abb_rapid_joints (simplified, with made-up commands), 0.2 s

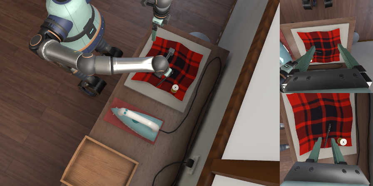R joints 113 6 -124 45 -39 73 -49, 599 -48 972, 9 29 -95, 98 -22 3, 32. L joints 127 13 -108 65 -54 98 -132, 488 85 1083, 0 0 -100, 0 100 0, 80. Torso joints 265. Camera 657 -479 2002, -11 26 -96, 90 44 1
T_ROB_R: MoveAbsJ [113.1,6.0,-124.3,45.3,-39.5,72.9,-49.3], v10, fine, tool0;
T_ROB_R: g_MoveTo 32.3;
T_ROB_L: MoveAbsJ [126.6,13.4,-108.4,64.7,-54.5,97.9,-132.1], v10, fine, tool0;
T_ROB_L: g_MoveTo 80.0;
Set_torso [264.8];

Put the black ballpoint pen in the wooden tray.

T_ROB_R: MoveAbsJ [110.5,4.1,-124.5,42.7,-40.2,69.8,-42.4], v150, fine, tool0;
T_ROB_L: MoveAbsJ [126.7,13.4,-108.4,64.6,-54.4,98.0,-132.2], v10, fine, tool0;
